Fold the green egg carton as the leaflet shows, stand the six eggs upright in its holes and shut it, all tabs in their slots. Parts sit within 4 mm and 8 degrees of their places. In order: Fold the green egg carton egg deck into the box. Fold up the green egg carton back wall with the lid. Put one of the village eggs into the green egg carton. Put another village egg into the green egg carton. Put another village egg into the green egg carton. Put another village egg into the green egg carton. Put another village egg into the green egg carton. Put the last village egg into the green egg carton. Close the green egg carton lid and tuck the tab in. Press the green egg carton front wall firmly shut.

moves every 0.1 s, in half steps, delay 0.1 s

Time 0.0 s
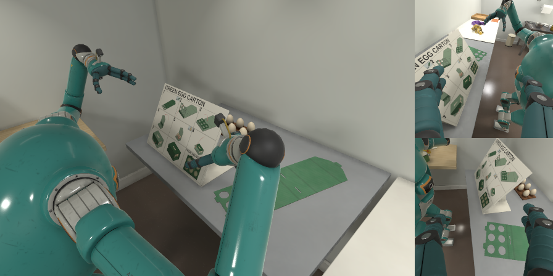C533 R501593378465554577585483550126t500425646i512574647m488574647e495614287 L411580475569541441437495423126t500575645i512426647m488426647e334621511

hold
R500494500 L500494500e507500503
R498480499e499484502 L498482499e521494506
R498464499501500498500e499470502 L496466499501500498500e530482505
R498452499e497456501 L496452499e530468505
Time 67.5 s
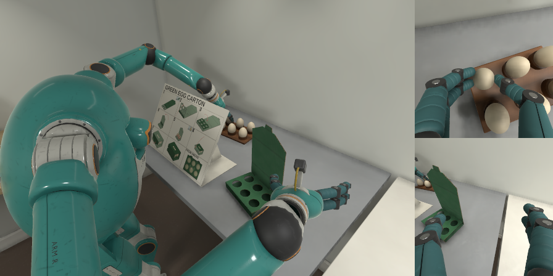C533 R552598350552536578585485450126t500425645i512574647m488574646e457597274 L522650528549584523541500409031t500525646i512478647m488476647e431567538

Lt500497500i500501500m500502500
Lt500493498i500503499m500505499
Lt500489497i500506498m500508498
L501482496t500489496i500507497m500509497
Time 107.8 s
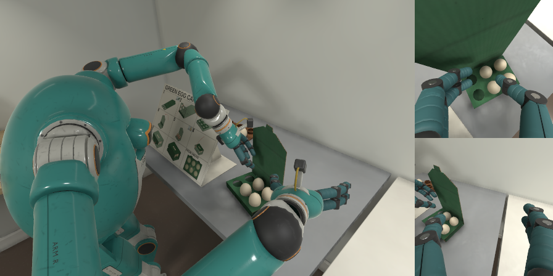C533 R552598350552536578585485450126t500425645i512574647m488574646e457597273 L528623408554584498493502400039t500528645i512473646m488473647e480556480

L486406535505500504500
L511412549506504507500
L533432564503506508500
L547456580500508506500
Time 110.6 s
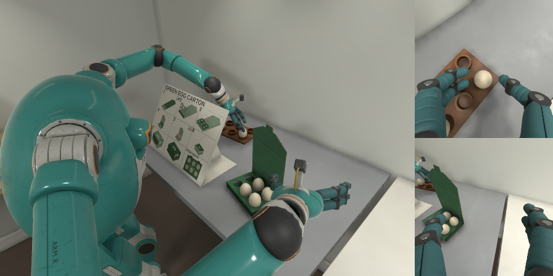C533 R552598350552536578585485450126t500425645i512574647m488574646e457597273 L535644493554584495490500400051t500534645i512466646m488466646e442568533

L500532500
L499524502
hold
L500502500
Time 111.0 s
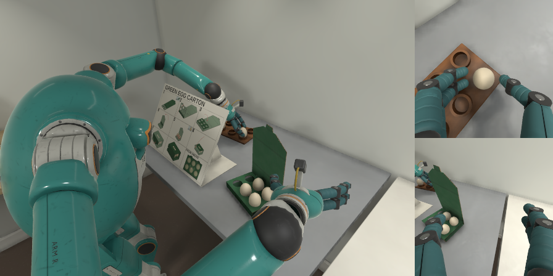C533 R552598350552536578585485450126t500425645i512574647m488574646e457597273 L535650494554584495490500400052t500535645i512466646m488466646e443572532

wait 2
Lt500495500i500505500m500505500
hold
Li500505500
Lt500496500i500505500m500505500
Lt500496500i500505500m500505500
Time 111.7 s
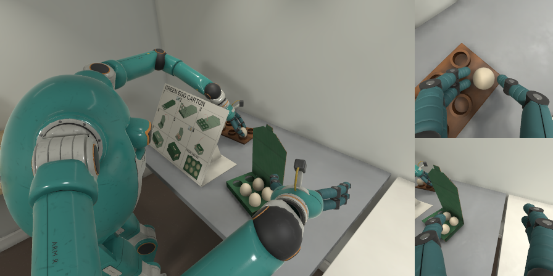C533 R552598350552536578585485450126t500425645i512574647m488574646e457597273 L535650493554584495490500400043t500531645i512470647m488470646e443572532

Lt500496500i500505500m500505500
Lt500496500i500505500m500505500
Lt500496500i500505500m500505500
Lt500501500i500505500m500505500
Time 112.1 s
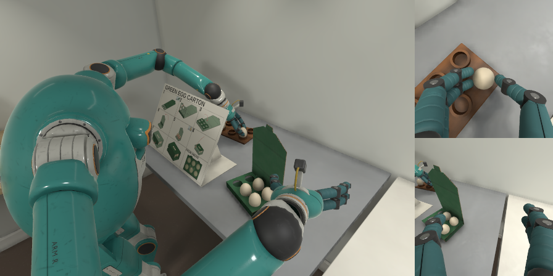C533 R552598350552536578585485450126t500425645i512574647m488574646e457597273 L535650493554584495490500400034t500526645i512476647m488476646e443572532

Lt500501500i500505500m500499500
Lt500498500i500501500m500502500
Lt500492498i500503499m500504499
Lt500489497i500504498m500507498
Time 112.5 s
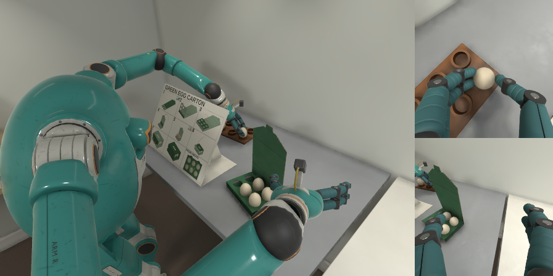C533 R552598350552536578585485450126t500425645i512574647m488574646e457597273 L535650494554584495490500400032t500527645i512479647m488477647e443572532

Li500505498
L501482498i500506498m500507498
L500450496
L503422482m500508498e500456500
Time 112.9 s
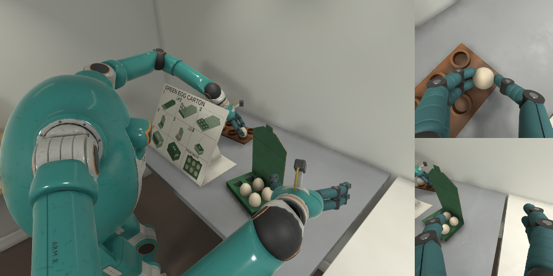C533 R552598350552536578585485450126t500425645i512574647m488574646e457597273 L534650493554584495490500400029t500525645i512479646m488477647e443572532

L506412462499500502500e512452492
L507414443500500504500t500491498i500507498
L507416430500498504500
L508424424499498504500t500490497
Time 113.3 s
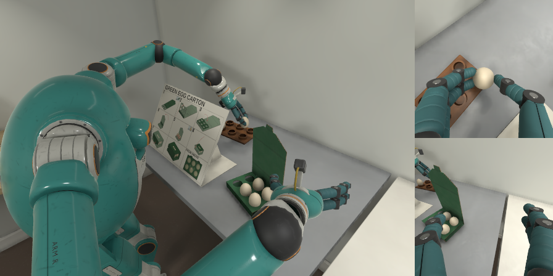C533 R552598350552536578585485450126t500425645i512574647m488574646e457597273 L535631486553584495490500400029t500525645i512479646m488477647e445562531

L508426422499500504500t500489497i500507498m500509498
L505428420500498504500
L504430418500498504500i500508498m500509497e541460456
L501434415499498504500m500510497e540458451
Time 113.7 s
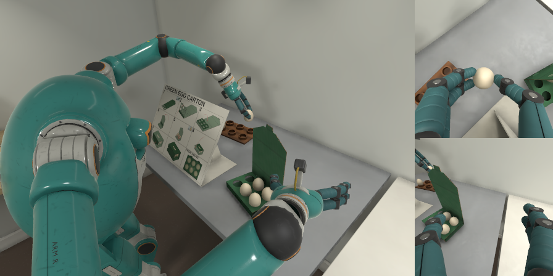C533 R552598350552536578585485450126t500425645i512574647m488574646e457597273 L537614469551586495492499400029t500524645i512480646m488477647e454555524

L497438413501498503500
L492446409503496503500t500488496
L490450404506496502500
L484460402506494500500
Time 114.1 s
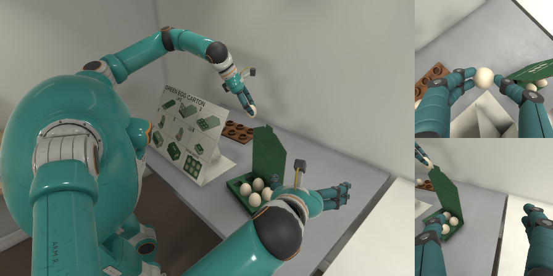C533 R552598350552536578585485450126t500425645i512574647m488574646e457597273 L536601449549587497494500400029t500524645i512480646m488478647e463547511

L476472401507492498500
L466492404505492498500
L455518410503490499500
L459548427501490498500e527502435
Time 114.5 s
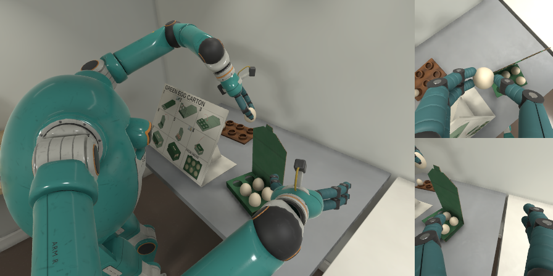C533 R552598350552536578585485450126t500425645i512574647m488574646e457597273 L530595428549587504499505400028t500524645i512480646m488478647e471541494

L472578449498490495500
L490596470496492494500
L508602490495496496500
L522602500495498496500
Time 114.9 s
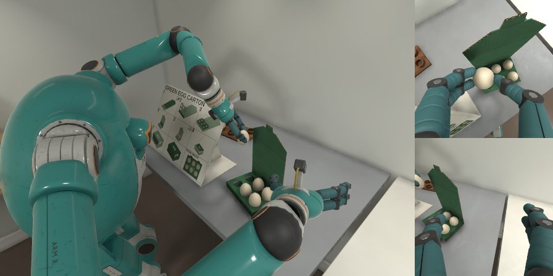C533 R552598350552536578585485450126t500425645i512574647m488574646e457597273 L524610416551586507507504400028t500524645i512480646m488478647e477546484

L528604506496498494500
L523598507496498494500
L515586506
L506560502
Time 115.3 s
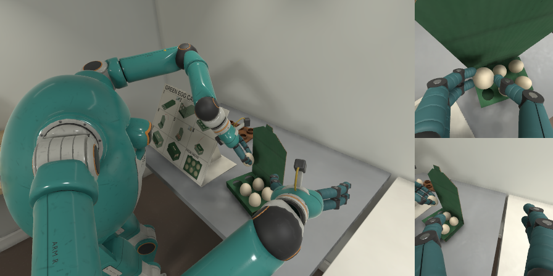C533 R552598350552536578585485450126t500425645i512574647m488574646e457597273 L529633416554584505509501400028t500524645i512480646m488478647e480561483

L501528503
hold
L500500500
hold
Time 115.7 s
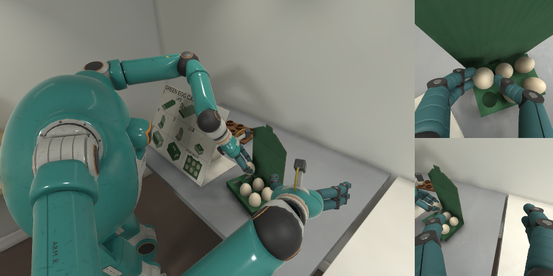C533 R552598350552536578585485450126t500425645i512574647m488574646e457597273 L530641417554584505509500400028t500524645i512480646m488478647e481566482

L502508501
L506522502
L506530502
L501528503
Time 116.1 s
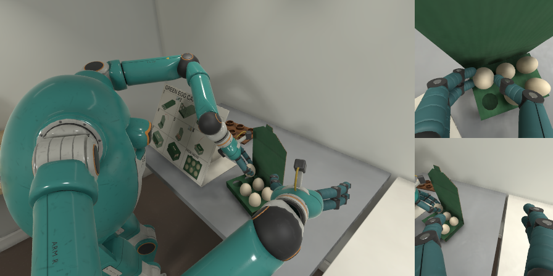C533 R552598350552536578585485450126t500425645i512574647m488574646e457597273 L530644417554584505509500400028t500524645i512480646m488478647e481568482

L500524500
L500520500
L500516500
hold
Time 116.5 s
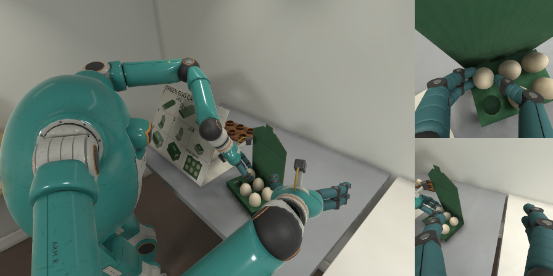C533 R552598350552536578585485450126t500425645i512574647m488574646e457597273 L530649417554584505509500400028t500524645i512480646m488478647e481571482

hold
hold
Lt500494499i500504499m500505499
Lt500501500i500501500m500501500
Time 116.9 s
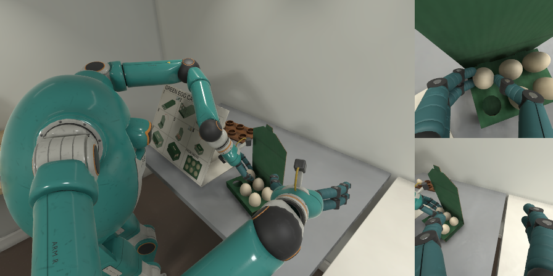C533 R552598350552536578585485450126t500425645i512574647m488574646e457597273 L530649417554584505509500400028t500524645i512480646m488478647e481572481

Lt500502500i500498500m500498500
Lt500502500i500497500m500497500
Lt500503500i500496500m500496500
hold
Lt500501500i500496500
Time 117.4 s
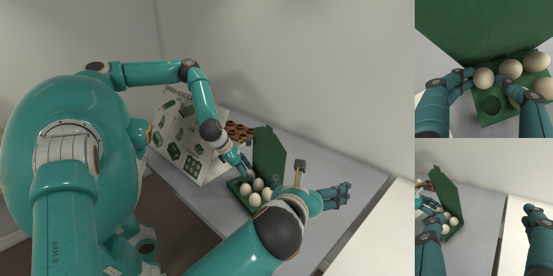C533 R552598350552536578585485450126t500425645i512574647m488574646e457597273 L530649417554584505509500400033t500527646i512477647m488475647e481572481

hold
L498482499e500482500
L494450498e500460504
L489420496502502501500
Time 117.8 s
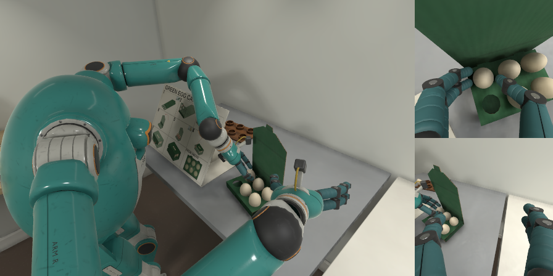C533 R552598350552536578585485450126t500425645i512574647m488574646e457597273 L530646417554584505509500400038t500528646i512473647m488473647e481570481

L481406488503504503500
L479398483505504504500
L477396481506506507500
L482396487506510507500
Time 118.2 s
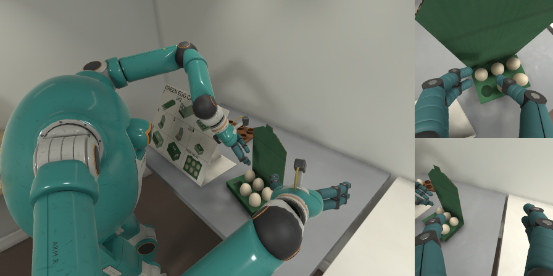C533 R552598350552536578585485450126t500425645i512574647m488574646e457597273 L526625414553585506506503400038t500528646i512473647m488473647e480557482

L489396500506512507500
L503402520503514508500
L519412546502516507500
L531428570500518504500
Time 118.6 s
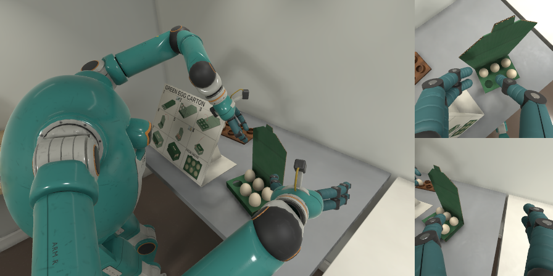C533 R552598350552536578585485450126t500425645i512574647m488574646e457597273 L525603416549587504495507400038t500528646i512473647m488473647e476544484

L534448586497518503500e460484577
L527470596495516502500
L518486603494516500500
L506502607492514499500
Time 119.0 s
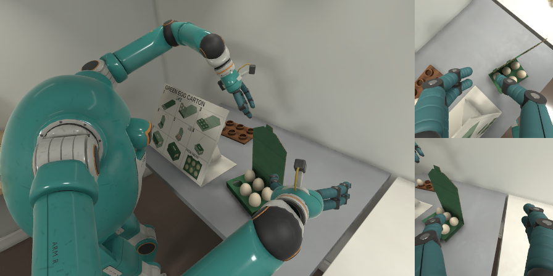C533 R552598350552536578585485450126t500425645i512574647m488574646e457597273 L532593436547588495482504402038t500528646i512473647m488473647e468541501

L497512608493512497500
L490524605493512497500
L483534601494512498500
L477542598497512497500
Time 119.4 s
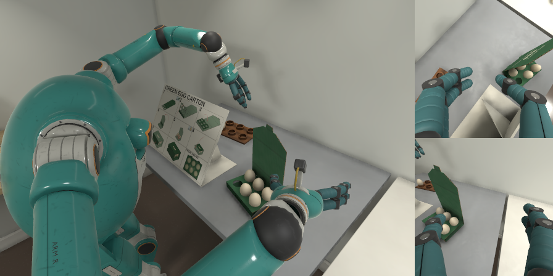C533 R552598350552536578585485450126t500425645i512574647m488574646e457597273 L531597459548586485473498404038t500528646i512473647m488473647e454547521

L475546593499512497500e425522555
L471550592501514496500e427518545
L470552589501514496500
L468554589501514498500
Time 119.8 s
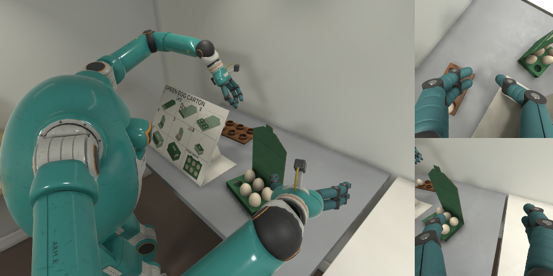C533 R552598350552536578585485450126t500425645i512574647m488574646e457597273 L525607479549585480463499407038t500528646i512473647m488473647e438553533

L466554588501516498500
L466554588501516498500
L466554588501516498500
L467556586501516498500
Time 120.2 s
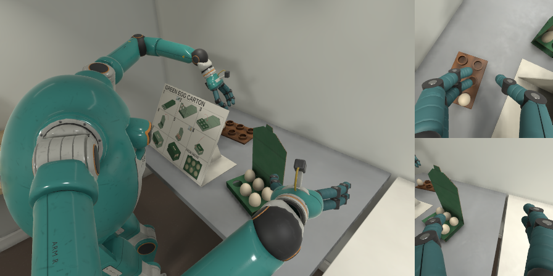C533 R552598350552536578585485450126t500425645i512574647m488574646e457597273 L518619499547584474452500412038t500528646i512473647m488473647e423557540

L468558584500516500500
L474564569500514500500
L482568547500510500500e492518503
L491554524500506500500
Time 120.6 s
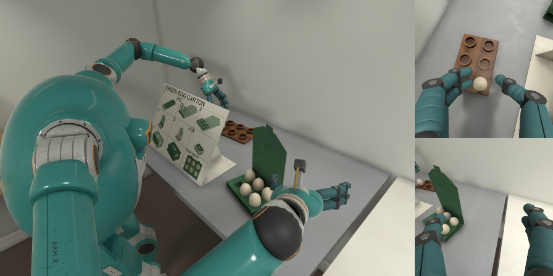C533 R552598350552536578585485450126t500425645i512574647m488574646e457597273 L512633515545584469443499418038t500528646i512473647m488473647e414561542

L498524510
hold
hold
hold
hold
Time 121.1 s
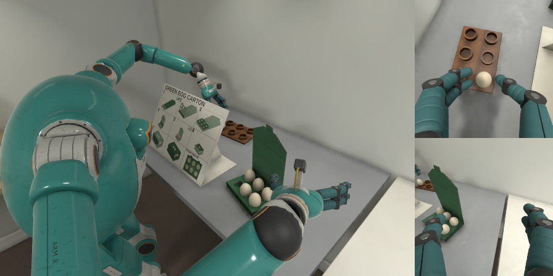C533 R552598350552536578585485450126t500425645i512574647m488574646e457597273 L511638517544584468442499419038t500528646i512473647m488473647e415563543

L499522497t500504500i500496500m500496500
L500542496t500507500i500493500m500493500
L499544497
L500536500
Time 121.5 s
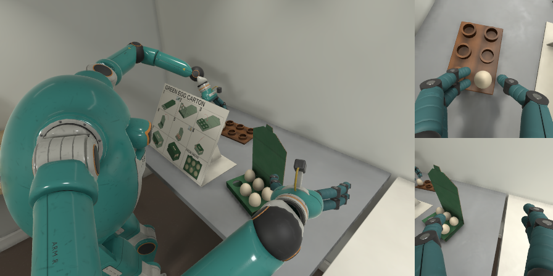C533 R552598350552536578585485450126t500425645i512574647m488574646e457597273 L511643516544584468442499419047t500533646i512469647m488469647e416565543

L500532500
L498530499
L500516500
hold
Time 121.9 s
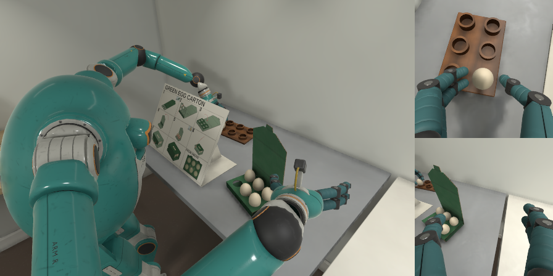C533 R552598350552536578585485450126t500425645i512574647m488574646e457597273 L511650516544584468442499419052t500535646i512466647m488466647e417569542

L500500500
hold
Lt500496500i500504500m500505500
Lt500495500i500505500m500506500
Lt500495500i500505500
Lt500495500i500505500m500506500
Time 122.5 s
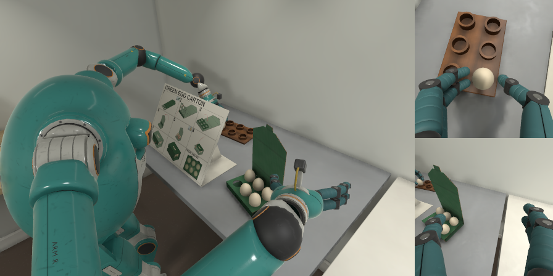C533 R552598350552536578585485450126t500425645i512574647m488574646e457597273 L511650516544584468442499419046t500532646i512469647m488469647e417569542

Lt500495500i500505500m500506500
Lt500495500i500505500m500506500
Lt500495500i500505500m500503500
Lt500495500i500505500m500500499
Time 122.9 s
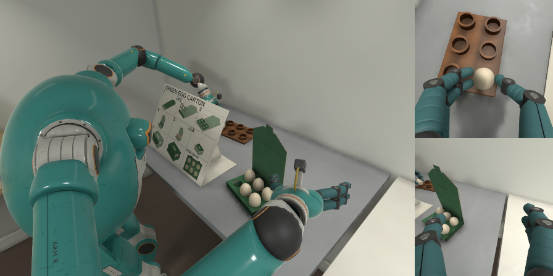C533 R552598350552536578585485450126t500425645i512574647m488574646e457597273 L511650516544584468442499419034t500526646i512475647m488475647e417569542

Lt500500499i500505500
Lt500499500i500501500m500502500
Lt500494499i500503499m500506499
Lt500489497i500506498m500509498
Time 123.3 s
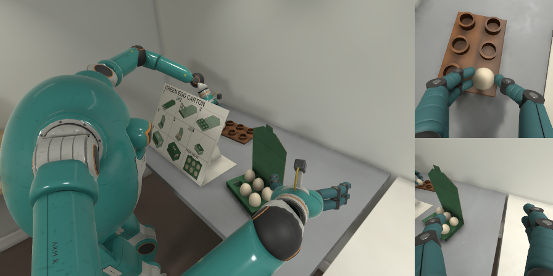C533 R552598350552536578585485450126t500425645i512574647m488574646e457597273 L511650516544584468442499419032t500525646i512477647m488475647e417569542

L500496500
L501468496i500507498m500509498
L504434489500498500500
L514420469502494501500i500508498
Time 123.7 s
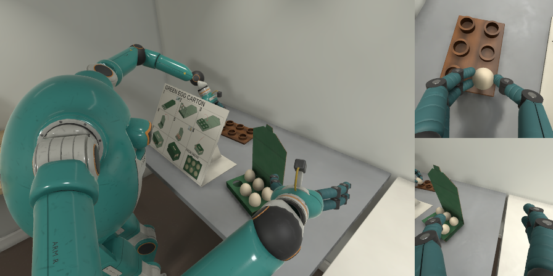C533 R552598350552536578585485450126t500425645i512574647m488574646e457597273 L511647516544584468442499419029t500523645i512478647m488476647e417568542

L523422445500492500500t500490497
L530428428500490500500m500510497
L533432420500488500500e537472488
L533436419499488502500
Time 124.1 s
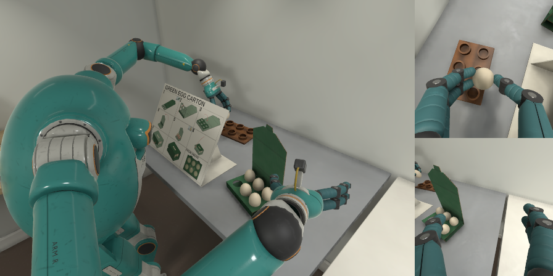C533 R552598350552536578585485450126t500425645i512574647m488574646e457597273 L516629503546584472448500415029t500523645i512478647m488476647e419561542

L533438419499488502500t500489497
L535440419499488502500
L535438419497488501500m500510497
L534436417497488501500i500508497
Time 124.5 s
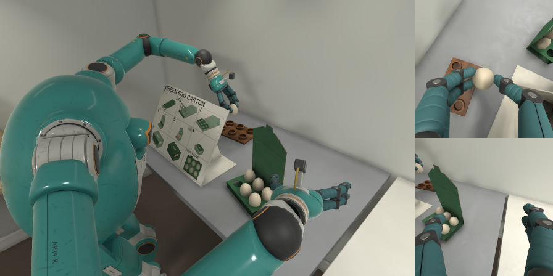C533 R552598350552536578585485450126t500425645i512574647m488574646e457597273 L523617488547585475455500411029t500523646i512478647m488476647e430557538

L532438416499490502500t500488496e566472463
L528442415499490504500m500511497e566468457
L525446411499490504500
L521450405501490503500i500508498
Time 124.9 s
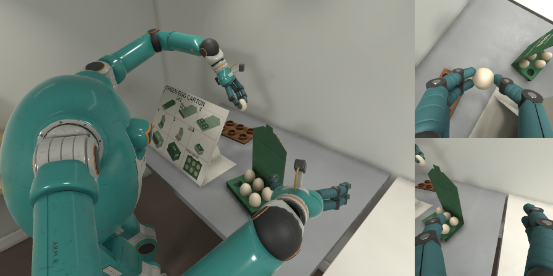C533 R552598350552536578585485450126t500425645i512574647m488574646e457597273 L530602467547585479463497407029t500523646i512479646m488476647e444551530

L514460401502490501500
L505468397504490501500
L496478398506490502500
L487492394506490500500e551468423
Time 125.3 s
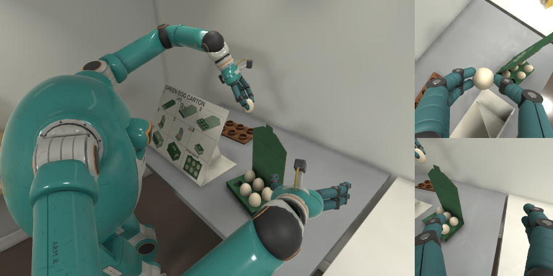C533 R552598350552536578585485450126t500425645i512574647m488574646e457597273 L532594445547587485471499404029t500523646i512479646m488476647e458546516

L478504395507492498500
L471522401509492499500
L468542409507492498500
L470564428504492495500
